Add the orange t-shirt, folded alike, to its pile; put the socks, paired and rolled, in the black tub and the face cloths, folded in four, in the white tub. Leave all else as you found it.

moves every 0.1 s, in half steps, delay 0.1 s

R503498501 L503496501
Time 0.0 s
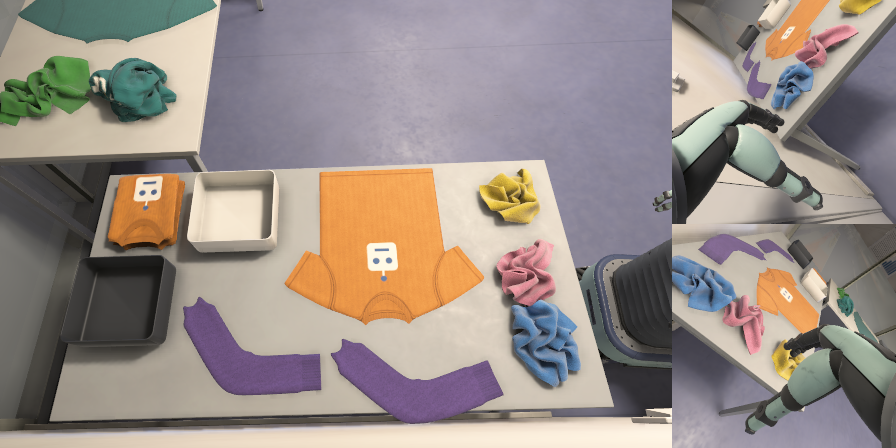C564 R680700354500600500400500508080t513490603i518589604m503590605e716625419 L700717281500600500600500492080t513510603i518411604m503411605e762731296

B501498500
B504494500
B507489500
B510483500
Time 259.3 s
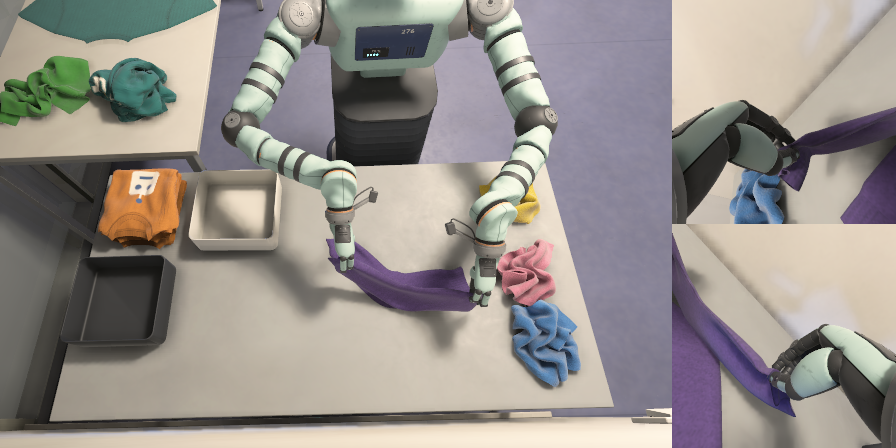C564 R502731338500598482501482402000t513536602i517549604m504548604e440697412 L573731318499598482502518598000t514465602i518451605m503452604e614698411

R496506533493508500500 L492506523491508501500
R496504530491506501500 L492506523491508501500
R499502519 L496502516
hold
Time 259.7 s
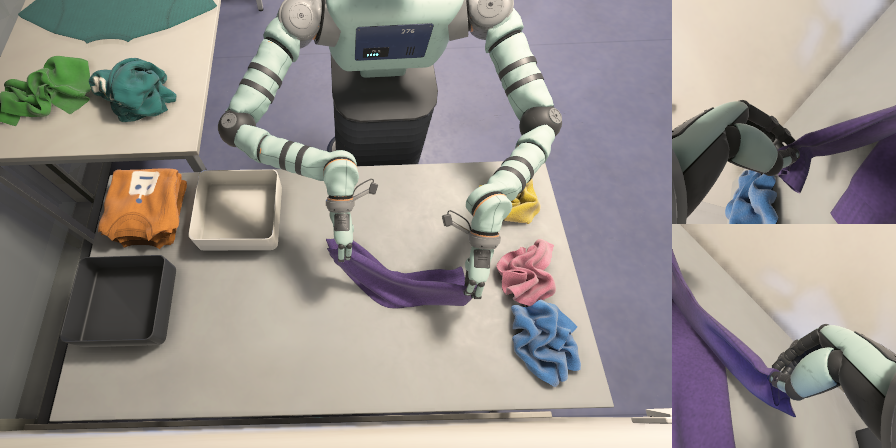C564 R501733345499597475497475403000t513536602i517549604m504548604e436701415 L571733322498597476507524597000t514465602i518451605m503452604e619702414

hold
R499498503
hold
hold
hold
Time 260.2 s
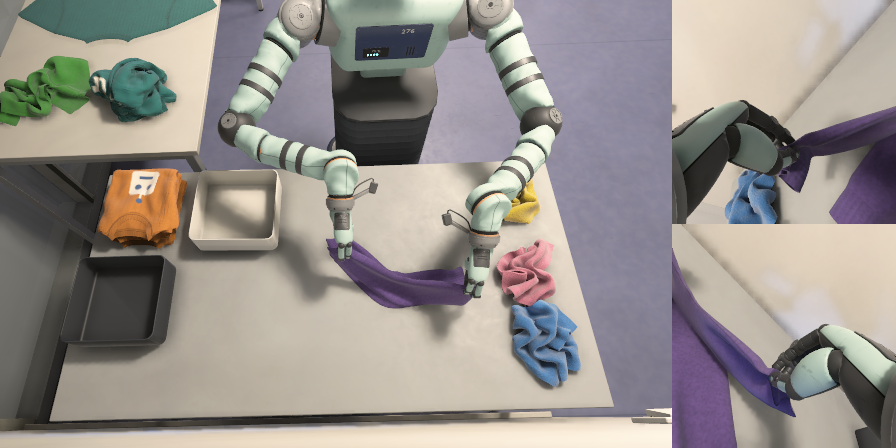C564 R501733345499597476497476403000t513536602i517549604m504548604e436701415 L571733322498597476507524597000t514465602i518451605m503452604e619702414

R501496502
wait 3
R499506505496500500500 L500506507493500500500
R497514511491500501500 L498514513487500501500
R496518514488498500500 L498518513485500502500
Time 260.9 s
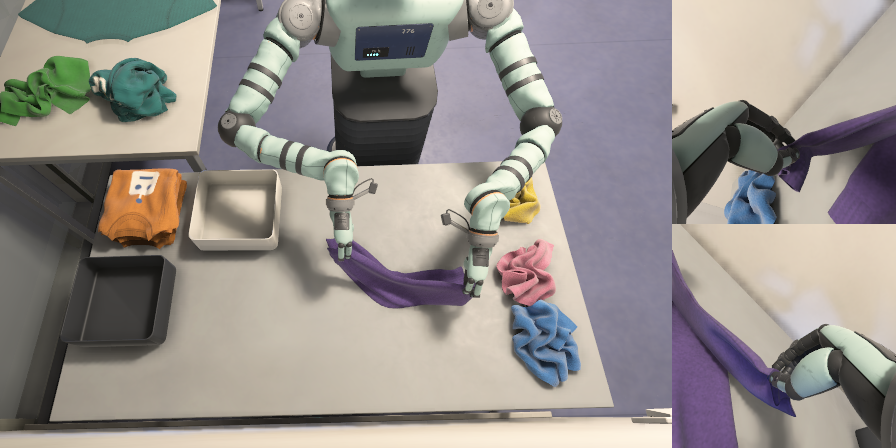C564 R501734345499596474497474404000t513536602i517549604m504548604e436701415 L571734323498596473507527596000t514465602i518451605m503452604e620703415

R498518513488498500500 L498518513485500502500
R497518511488498500500 L497518515487500501500
R495518512488498500500 L497518515487500501500
R495518512489498501500e494512510 L498518513484500500500e504522516
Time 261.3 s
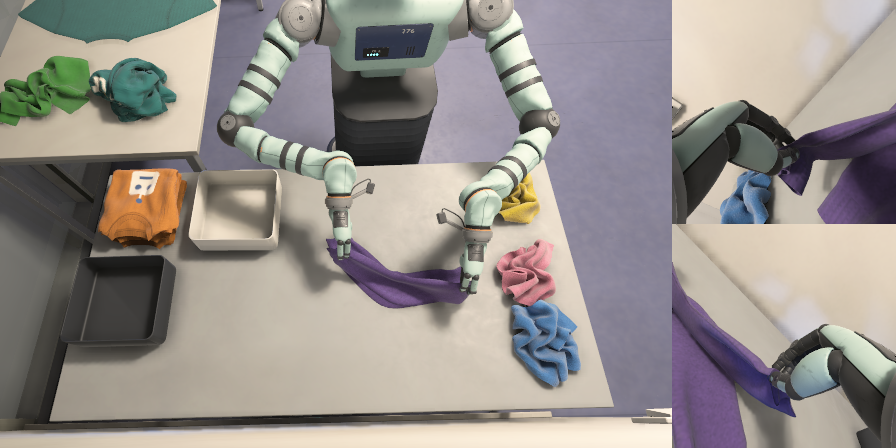C564 R500739347500594465498465406000t513536602i517549604m504548604e434705419 L570739325497593463507538592000t514464602i518451605m503452604e622709419

R498518513489500501500e496512509 L498520513484500500500
R498518513488498500500 L498520513485500502500
R497518511488498500500 L498516513488500502500
R497508506 L498508508491500501500
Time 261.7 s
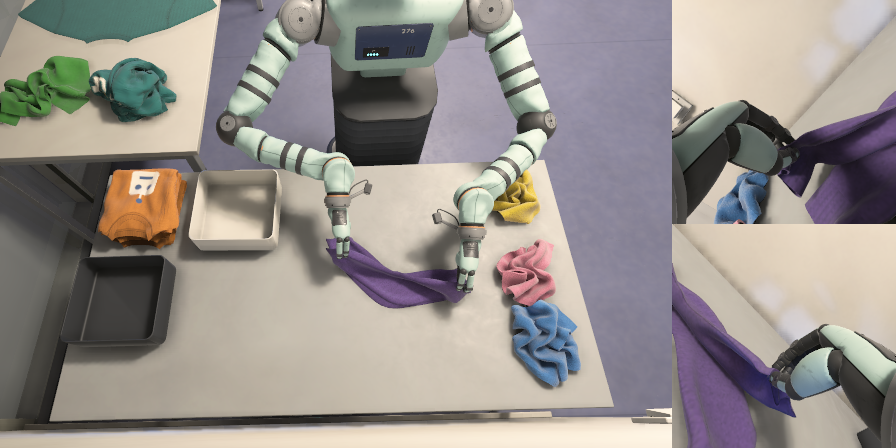C564 R499744349500590457500457410000t514536602i517549604m504548604e432710422 L570744327496587451506549587000t514464602i518451605m503452604e624717424

R500502504
hold
hold
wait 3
R501494502
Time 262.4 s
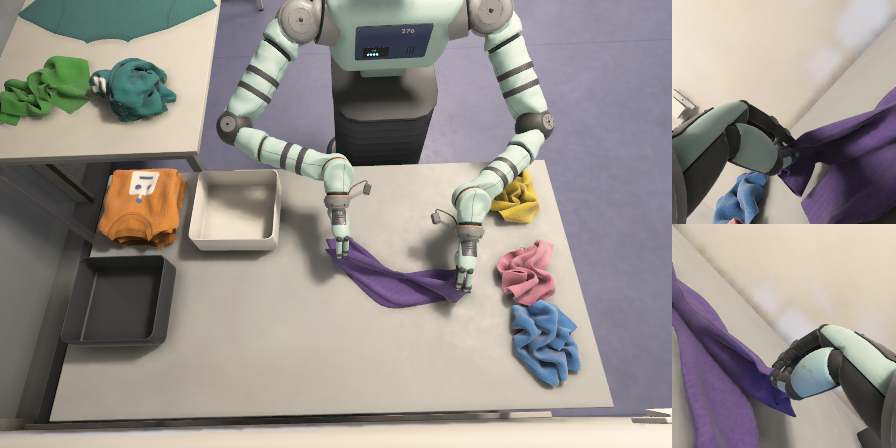C564 R499744349500590456500456410000t514536602i517549604m504548604e432710423 L569744327496587450506550586000t514464602i518451605m503452604e624717424

hold
hold
hold
R500504507500502500500 L500504504
R501510511500504500500 L501510506500502500500
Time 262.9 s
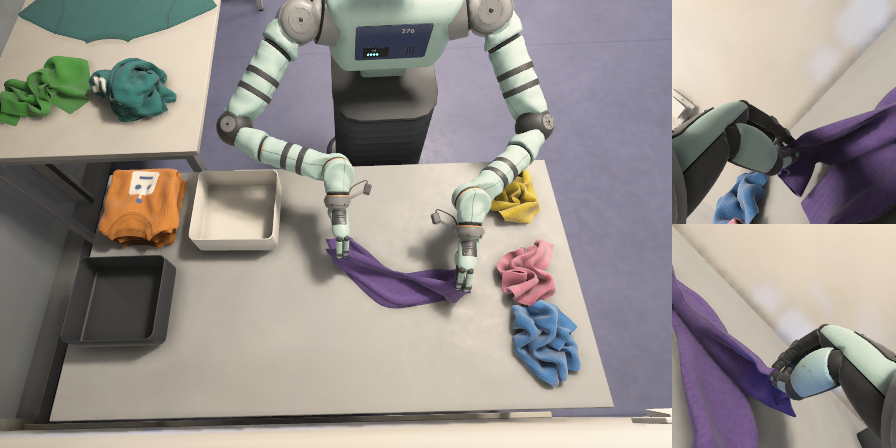C564 R499744350500590456499456410000t514536602i517549604m504548604e432711423 L569744327496586450506550586000t514464602i518451605m503452604e624718425

R503512514500504500500 L501512506
R502512515500504500500 L502512508500502500500
R503512517500504500500 L501512511500502500500
R504510519t501508497 L501510513500502500500
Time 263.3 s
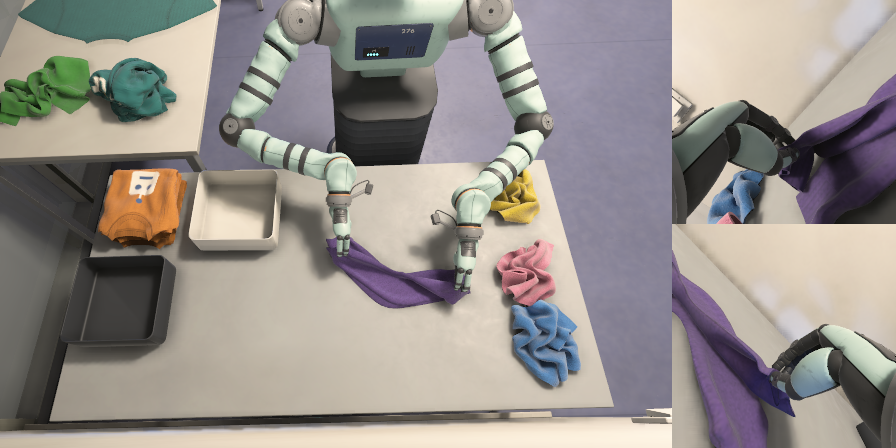C564 R500748352498590456497456410000t513536602i517549604m504548604e433714424 L570748329496587450508550586000t514464602i518451605m503452604e624719426

R503510521500502500500 L500510516
R503510521 L501508518
R505508525500502500500e505510504 L500508521500502500500
R506508527500504500500e505512504 L501508525
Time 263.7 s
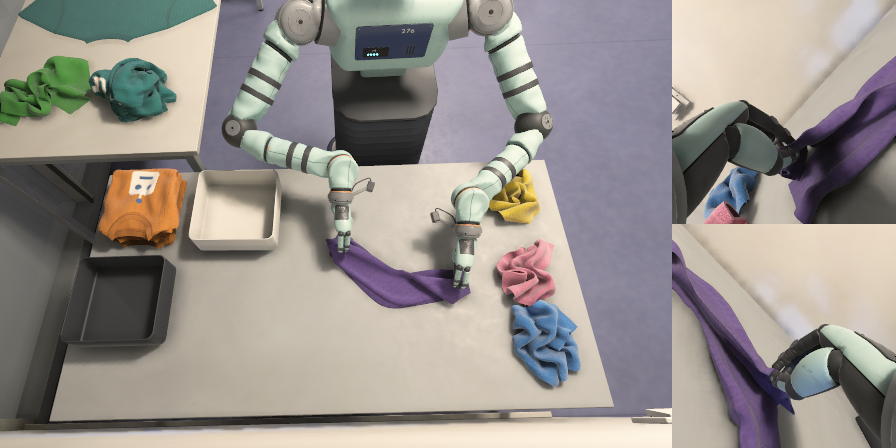C564 R501750356498590456495456410000t513536602i517549604m504548604e433717426 L570751332495587450508550586000t515464602i518451605m503452604e626721428

R507508528 L500508528
R506506527500502500500 L500506528
R501502518 L501504518
hold
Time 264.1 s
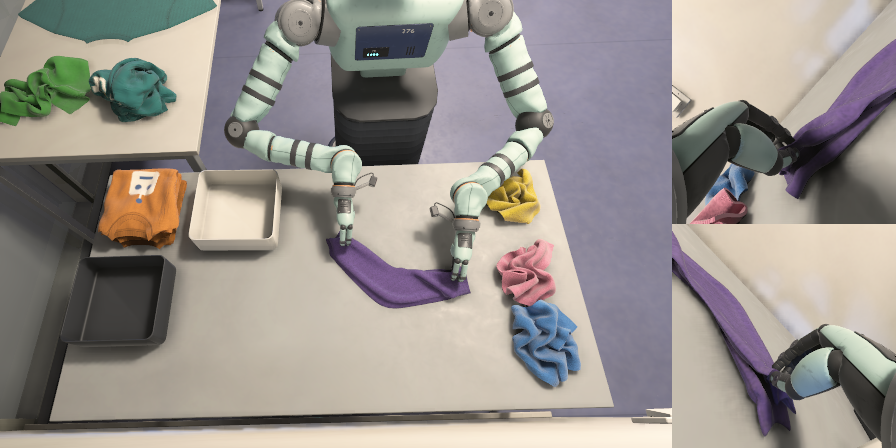C564 R502753362497590457493456410000t513537602i517549604m504548604e434720428 L570753337495587450509550586000t515464602i518451605m503452604e628724432

hold
hold
R501496502 L499496503t500492497i499508497
R501496502503500501500i500492497 L499494503503500501500t500493497m500502499
R501494502504500500500t500503499i500494498m500499500 L499494503504500500500t499497499i499505498m500501500
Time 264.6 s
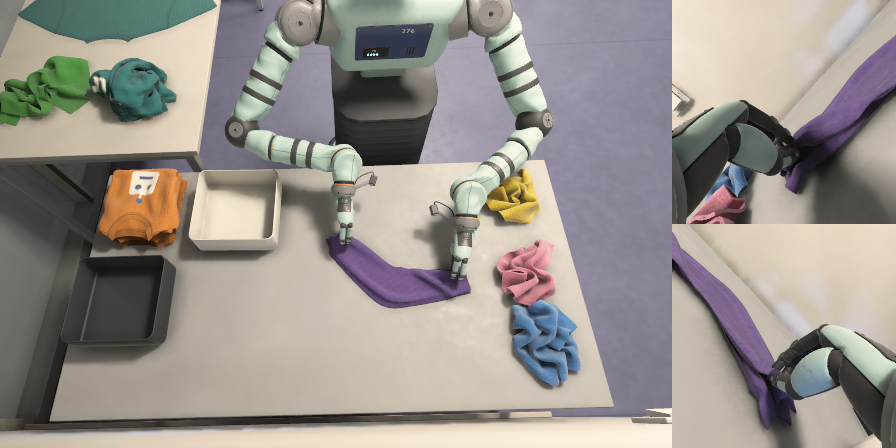C564 R502753362497590457493457410000t513537602i517549604m504548604e434720428 L570753337495587451509549586000t514464602i518451605m503452604e628723432

R499494503504500500500t500495501i501500500m500503501 L501494502504500500500t499504501i500500499m500498501
R499494503504500500500t499487503i500507501m500508502 L499494503504502500500t498512502i500493500m500492501e503486489
R499492503506500499500t499489502i500505501m500505501 L499494503506502499500t499509502i501496501m500495501
R498486501509494499500t499487502i500509501m500508501 L500488504511502499500t499512501i500491501m500492501
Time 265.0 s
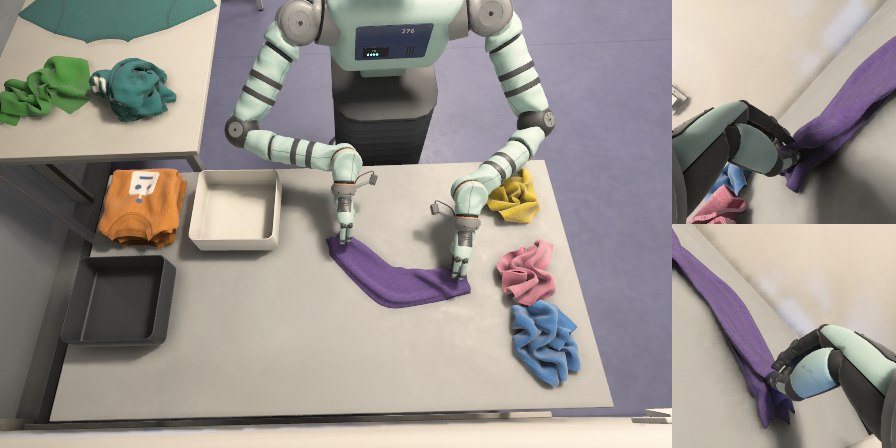C564 R502752362497592460493460408009t513530604i518552605m504552605e434719427 L570753337495589454510546588009t513470604i517449605m503448605e628721430

R498478501514490501500t500496500i500502500m500502500 L500480504517504497500t500505500i500497500m500498500
R497470502517488502500t500494500i500505500m500506500 L502470503519504496500t500507500i500494500m500494500
R497464502516488500500t500499500i500501500m500501500e484456484 L502462503519504496500t500501500i500499500m500499500
R495458503518488499500t500495500i500505500m500505500 L502458503520504498500t500505500i500495500m500495500
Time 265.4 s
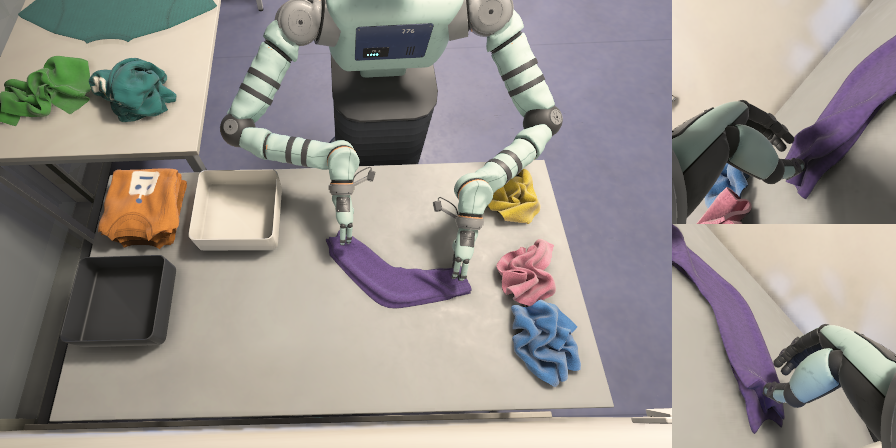C564 R501748363499595470500470405023t512522604i518557605m504557605e431712425 L570749338496594465513535593024t513479604i518442605m503443605e630714426

R495456503519488501500t500498500i500502500m500502500 L502454503520504498500t500502500i500498500m500498500
R495458503517488502500t500495500i500505500m500505500 L503454505520504498500t500505500i500495500m500495500
R495460503516486500500t500498500i500502500m500502500 L503456505519506496500t500502500i500498500m500498500
R493466504514482501500t500496500i500503500m500503500 L503460505519510496500t500503500i500497500m500497500
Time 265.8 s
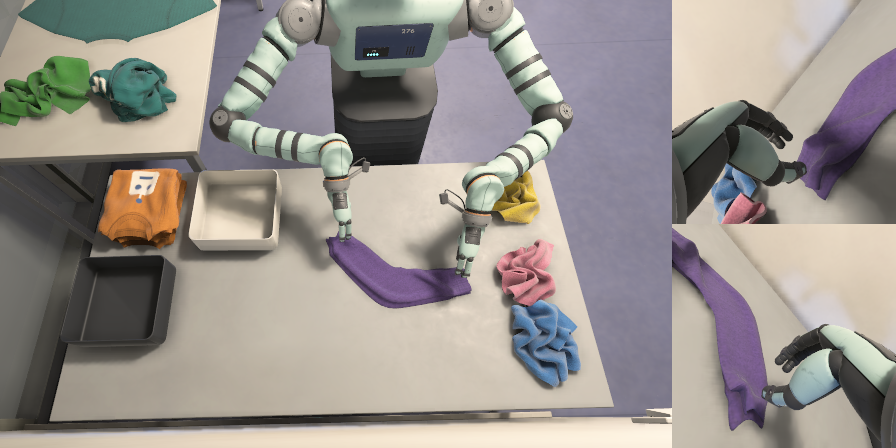C564 R500739363501599483510483402031t512518604i518561605m504561605e428703422 L571740339497598480516521596031t513482604i518439605m503439605e631705421

R493472504511480503500 L503460505518514495500t500502500
R494474506509478504500i500502500m500502500 L504460507515518494500t500502500
R494474506509478504500 L506462506515518494500t500502500i500499500m500499500
R494474506511478503500 L506462506515518494500i500499500
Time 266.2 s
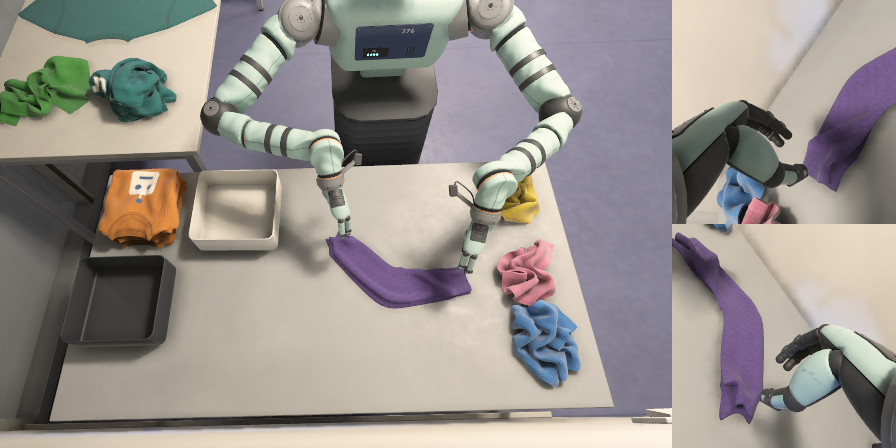C564 R499734364501600492525492404036t512515604i518564605m504564605e424696422 L571732340499600492528508596035t512484604i518437605m503437605e631697418

R493476508512478505500t501499500i500501500m500501500 L506464506515516494500i500499500m500499500
R493478508510478506500 L506464506517516493500
R493478508509476504500t500499500 L507462505517518493500t500501500i500499500m500499500
R492480509511478503500t500499500 L508462507516518496500
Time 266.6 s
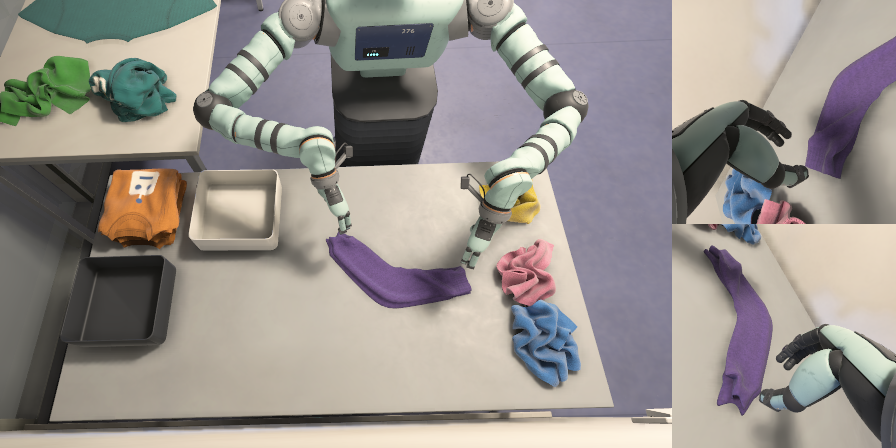C564 R498730366498600499540500408037t513515604i518564605m504564605e423692423 L573725341504600503539496592037t512485604i518436605m503436605e630692416

R492480509511478503500t500499500i500501500m500501500 L508464507516516496500i500499500m500499500
R492482509509478504500 L508464507515516494500
R492484509509478504500 L508464507515516494500
R495490507 L506476506509510495500
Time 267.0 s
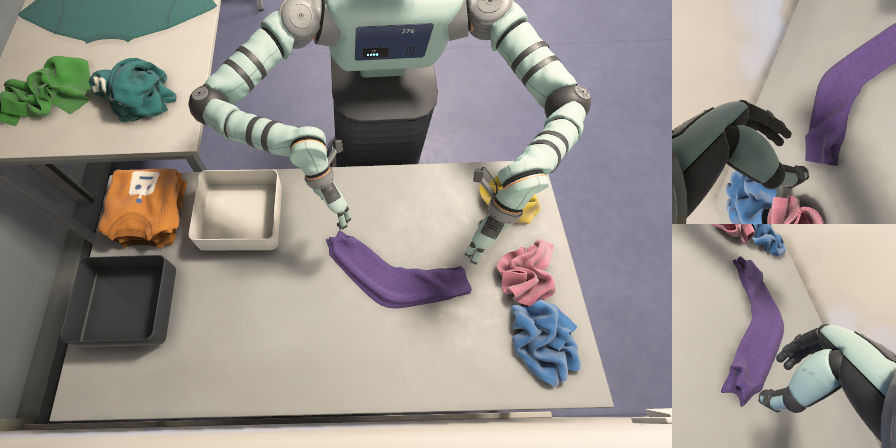C564 R495726368495600507557508418039t513514604i518565605m504565605e422688423 L575717343510598515552482584038t512486604i518435605m503435605e626684413

hold
L499496503500500500500
hold
L501498502
hold
R499496503500498500500 B504502503
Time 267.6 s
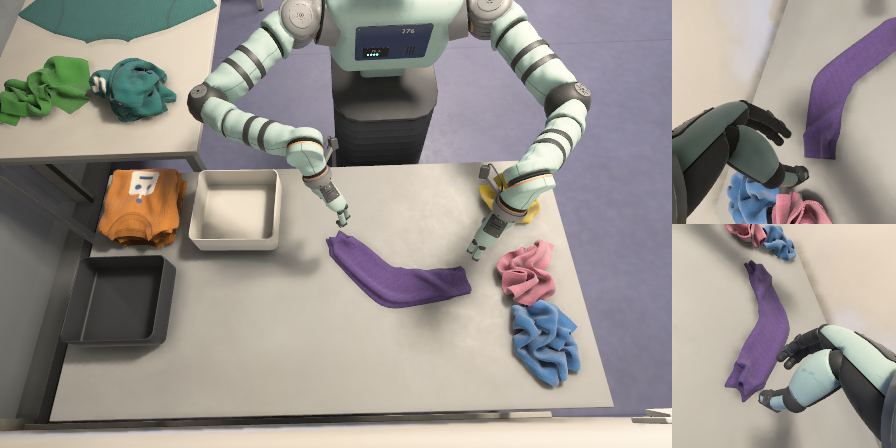C564 R495725368494599508559510420039t513514604i518565605m504565605e422687423 L575715343511598517554479582039t512486604i518435605m503435605e625683413

B514509510
B526518519
B535523525
B537524526
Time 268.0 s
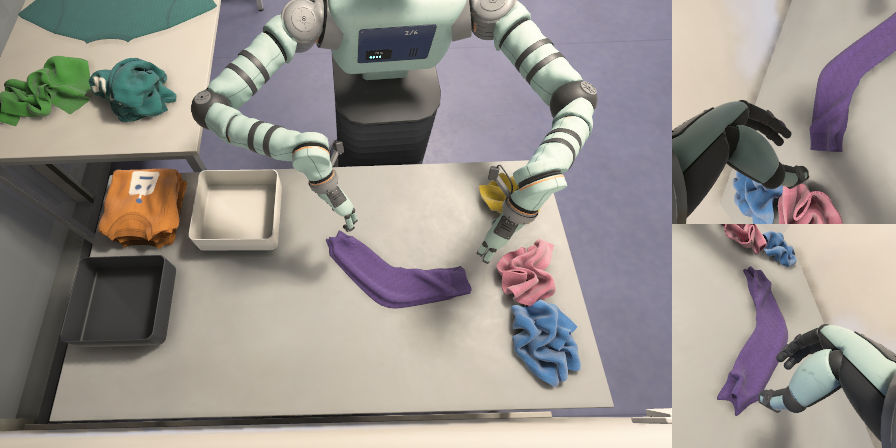C564 R505725360494600508563510423039t513514604i518565605m504565605e433688407 L586714338511598517550479584039t512486604i518435605m503435605e636684408

B531520521
R494492510 B518512512
hold
hold
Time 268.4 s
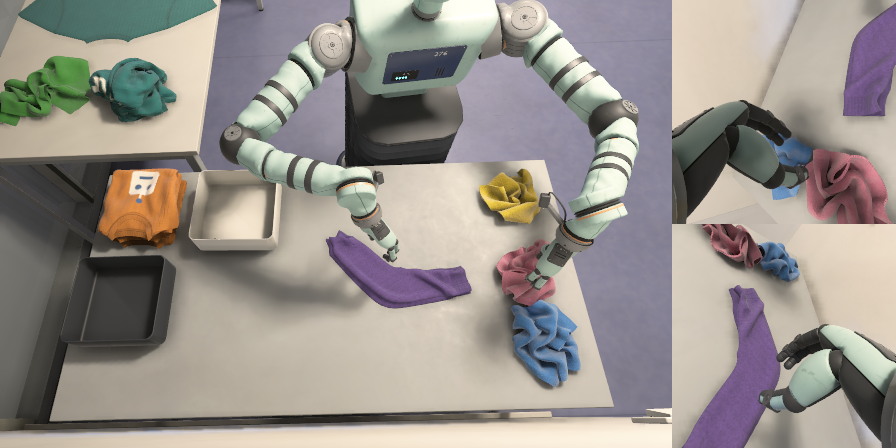C564 R522726346492599508567511427039t513514604i518565605m504566605e442687395 L605717328509598519546479586039t512486604i518435605m503435605e647683404

L492490509
hold
hold
hold
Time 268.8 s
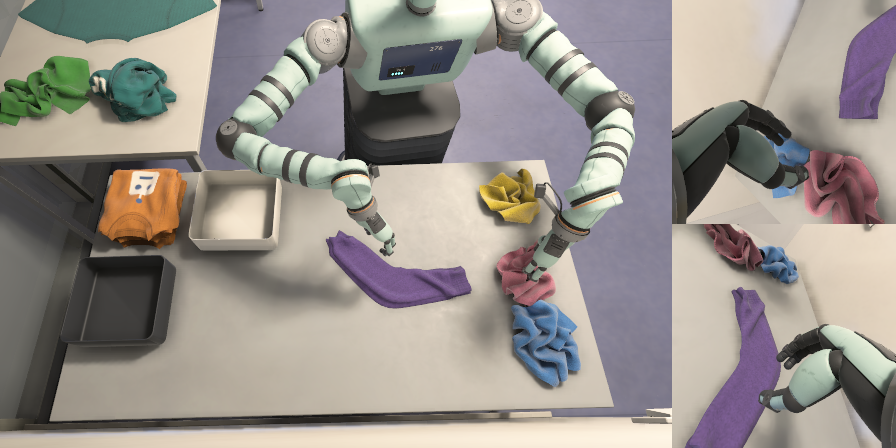C564 R520725348493599508567510426039t513514604i518565605m504566605e443688395 L603715330510598518546479586039t512486604i518435605m503435605e646683404

hold
hold
hold
hold
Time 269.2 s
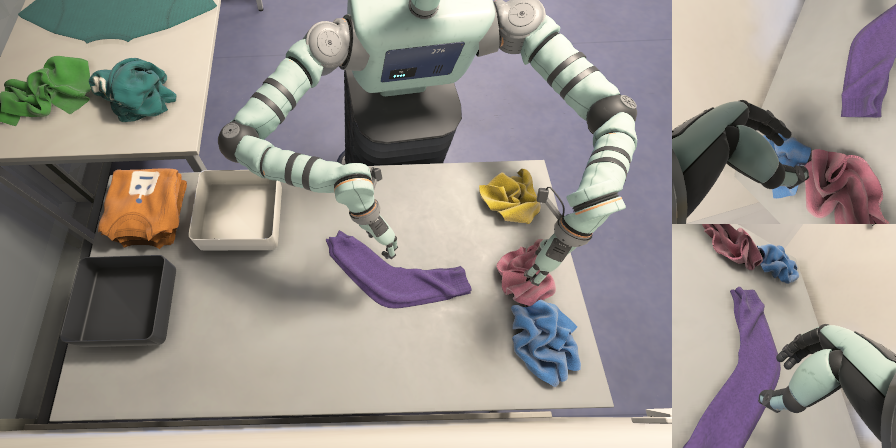C564 R520725348493599507567510426039t513514604i518565605m504566605e442687395 L603715330510598518546480586039t512486604i518435605m503435605e647683404

R489508509497500499500t500499500 L490502515498506501500
R475518517495500496500t500498500i500501500m500501500 L477502529497512502500
R469520522494498494500 L472500536497514502500
R467520523494498494500i500502500 L472502536498514504500
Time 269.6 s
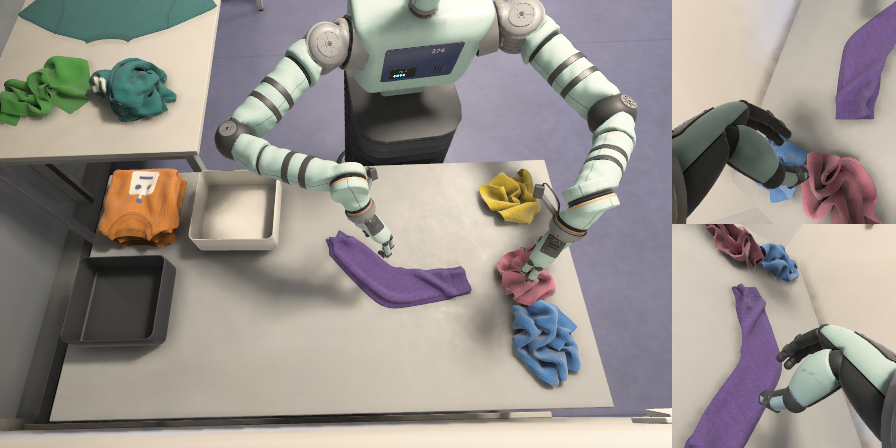C564 R517728350495600505567507426040t513513604i518566605m504566605e437689400 L600716334510598516551481584039t512486604i518435605m503435605e649685406

R469522522494500494500m500501500 L474502535498514504500
R470522520494500494500t500499500m500501500 L475504533499514503500
R470522520495498496500 L475504533499514503500
R471522521495498496500t500499500i500501500m500501500 L476502535498514504500
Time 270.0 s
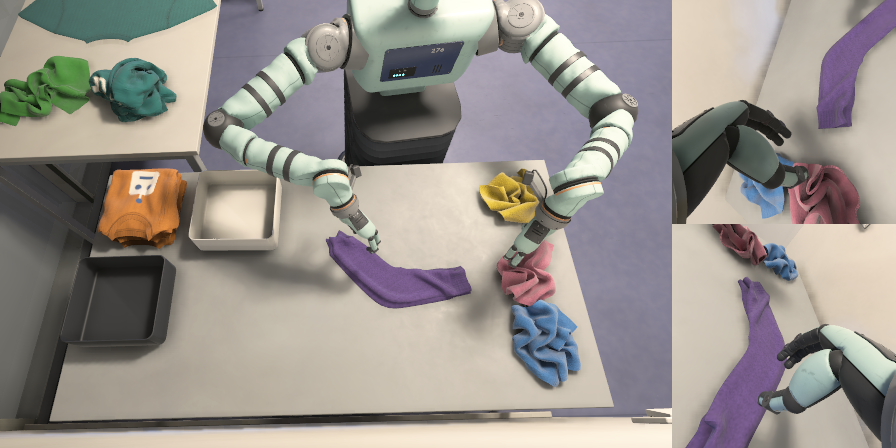C564 R511732353499600501568501427042t513512604i518567605m504567605e431690407 L595717340510599513559484579039t512486604i518435605m503435605e651687407

R471522521494500494500t500499500m500501500 L476502535498514504500
R471522521494500494500t500498500m500502500 L473502534498516504500
R470522520494500497500m500501500 L473504534497516502500
R470522520494498497500i500501500m500501500 L476504535497514502500
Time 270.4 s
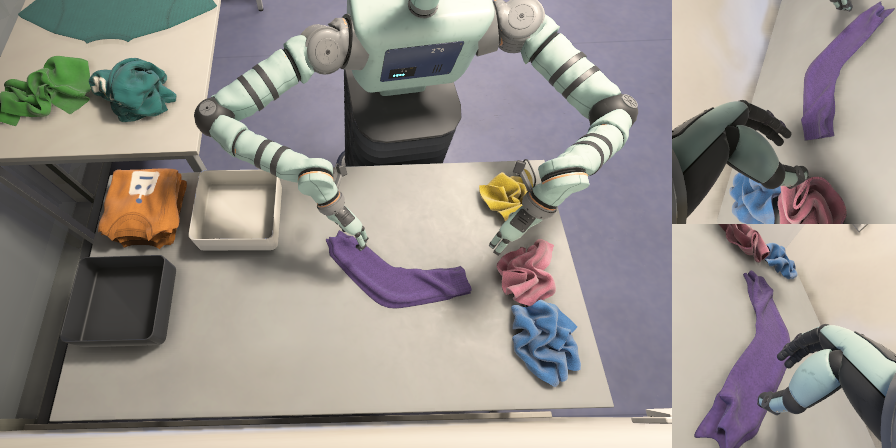C564 R504739358504600496568495427045t512511604i518568605m504568605e424690418 L588718348509599510569487571039t512486604i518435605m503435605e653690409

R471522521494498494500 L476502535498514504500
R469522522494500494500t500499500i500502500m500501500 L474504535498514504500
R471522521494500494500 L473504534499514503500
R472520520495498496500 L477502532499514503500
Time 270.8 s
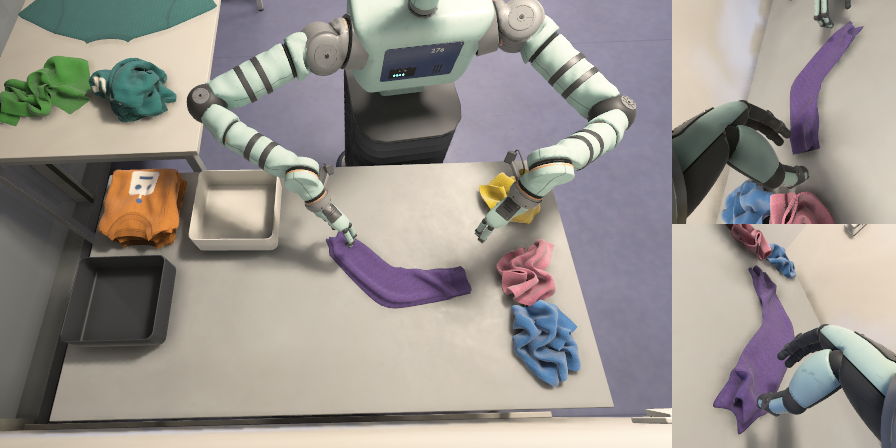C564 R497744362508599492569488428047t512510604i518569605m504569605e419688427 L582720355508600506577490564039t512486604i518435605m503435605e653692410

R482510513 L488500519
R496500505 L497498506498502501500
hold
hold
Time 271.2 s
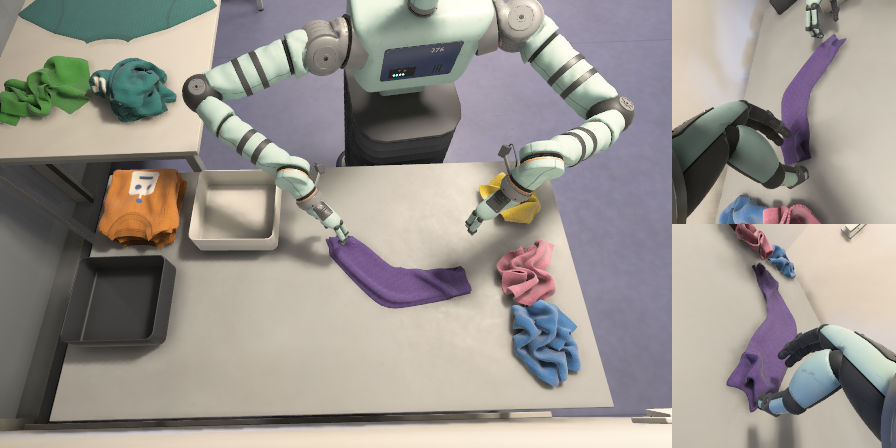C564 R494747364510599490569486429048t512509604i518570605m504569605e418687429 L580720358507600505580491560039t512486604i518435605m503435605e653693410

hold
hold
R504512500
R509526499
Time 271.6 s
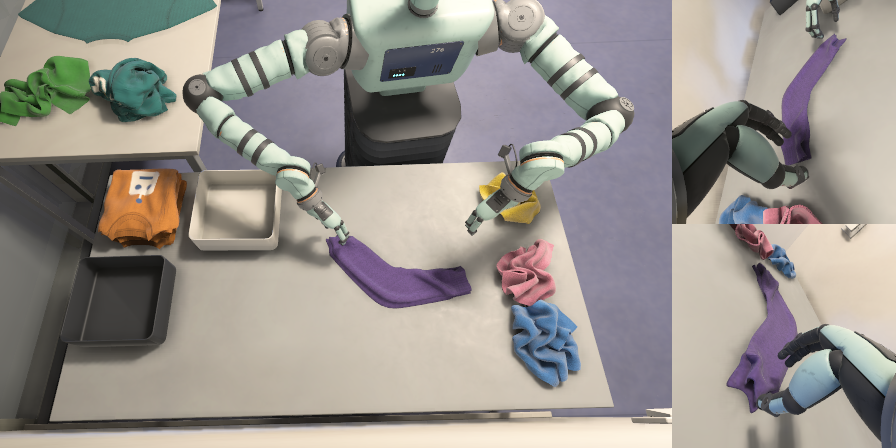C564 R494748364509599490569487429048t512509604i518570605m504569605e418688429 L580720358507600505580491560039t512486604i518435605m503435605e653693410

R509528499
R505526501
R504522502
R501516502
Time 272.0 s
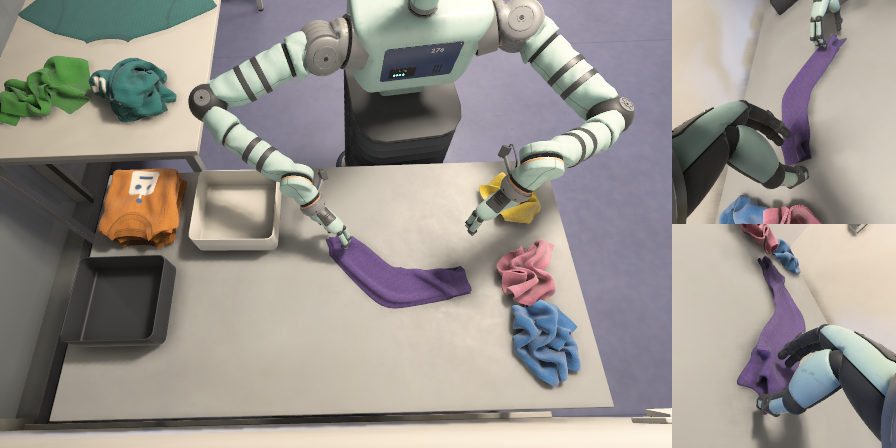C564 R496754364509599491569487429048t512509604i518570605m504569605e420694428 L580720358507600505580491560039t512486604i518435605m503435605e653693410

R501514502
R501512502
R501506502
hold
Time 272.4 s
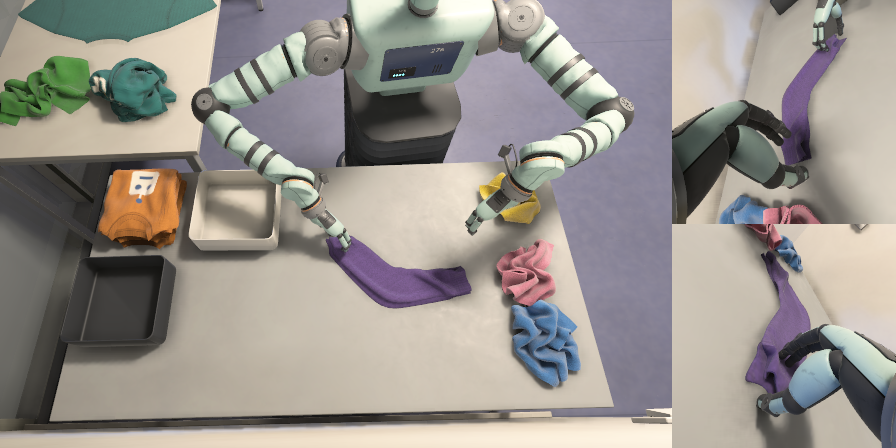C564 R496757363509599490569487429048t512509604i518570605m504569605e420696428 L580720358507600505580491560039t512486604i518435605m503435605e653693410

hold
Rt500502500i499499500m500499500
R501500502t501507500i499496500m500498500
Rt501512499i499492499m500496499
Rt501518498i500489499m500494499
Rt501513498m500494499
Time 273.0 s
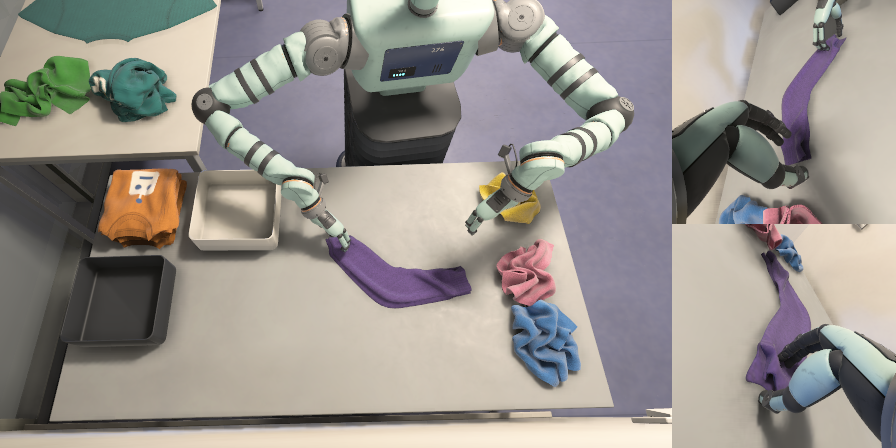C564 R496757363509599491569487429033t513519604i517563605m504566605e420697428 L580720358507600505580491560039t512486604i518435605m503435605e653693410

Rt501512498i500492499m500493500
Rt499491502i500504501m500500501
Rt499492502i500502501m500499501
Rt499496501i500500501
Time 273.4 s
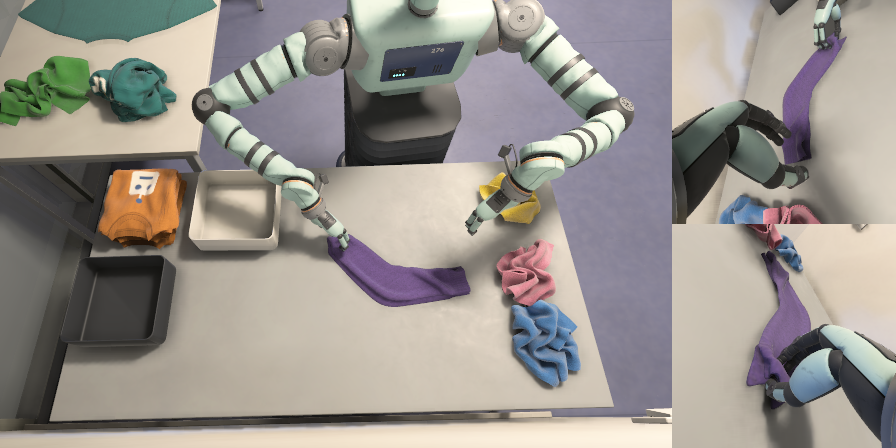C564 R496757363509599490569487429028t513521604i517561605m504562605e420697428 L580720358507600505580491560039t512486604i518435605m503435605e653693410

R503498501t500506499i500494499m500498499
Rt501513497i500491498m500496499
Rt501515496i500490497m500495498
Rt501512497i500492498m500495499
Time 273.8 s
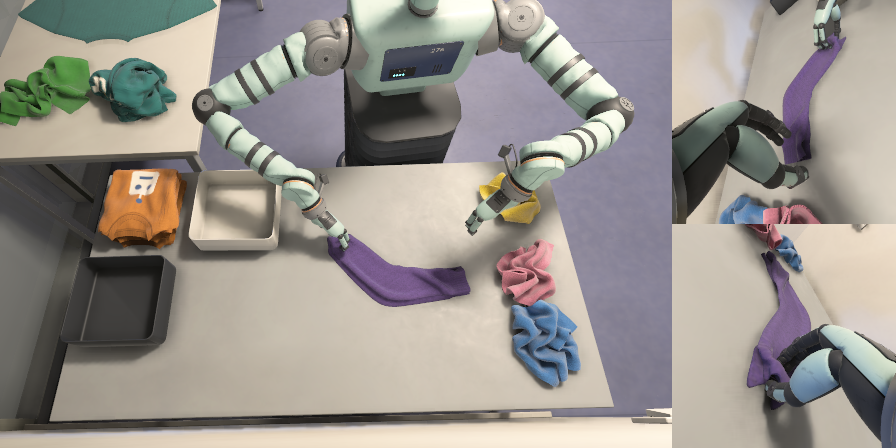C564 R496758363509599490569487429013t513530602i517553604m504558604e420697428 L580720358507600505580491560039t512486604i518435605m503435605e653693410

hold
Rt500505499i500496500m500497500
R501498502m500497500
Rt500505499i500495499m500497500
Rm500497500
R503496501t501506498i500494498m500497499
